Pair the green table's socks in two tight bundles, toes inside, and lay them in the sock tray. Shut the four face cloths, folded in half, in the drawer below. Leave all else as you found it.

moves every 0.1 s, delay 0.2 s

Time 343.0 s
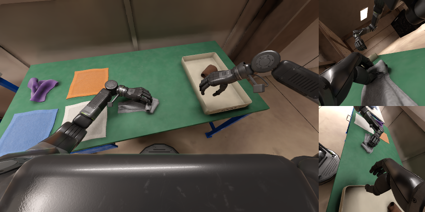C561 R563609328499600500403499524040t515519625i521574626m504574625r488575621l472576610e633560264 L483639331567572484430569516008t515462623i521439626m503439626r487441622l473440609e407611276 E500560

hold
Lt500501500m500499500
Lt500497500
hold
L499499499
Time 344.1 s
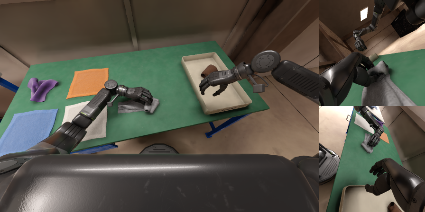C561 R563609328499600500403499524040t515519625i521574626m504574625r488575621l472576610e633560264 L483638331567572484430569516017t515468624i521436625m504436625r487438622l472437609e407611276 E500560

L492486501501500505500t500508501i500494501m500494501r500492501l500492500e487490502
L495486500502500509500t500517501i500488501m500488501r500490500l500489501
L497487500503500512500t500518501i500487500m500488500r500487500l500488500
L498487500503500513500m500492500r500490499l500489499
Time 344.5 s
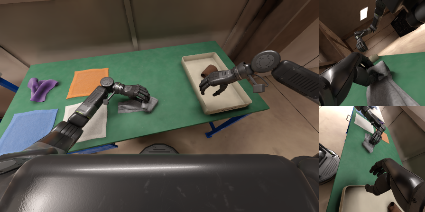C561 R563609328499600500403499524040t515519625i521574626m504574625r488575621l472576610e633560264 L480633332566574484428568517016t515466623i521436625m504435625r487437622l472436610e404609277 E500560

L499487500503500514500t500505500i500496500r500493500
L499487500503500514500
L499488500504500514500
L500489499504500514500
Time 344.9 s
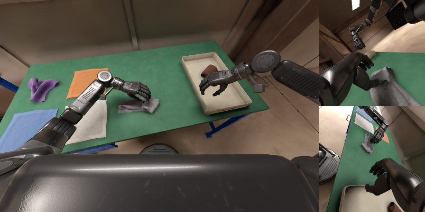C561 R563609328499600500403499524040t515519625i521574626m504574625r488575621l472576610e633560264 L478629332552584487418554519045t515483624i521423625m504423625r487423622l472421609e399604279 E500560

L500489499504500514500
L501491499503500513500
L501493499502500510500
L500496499501500507500
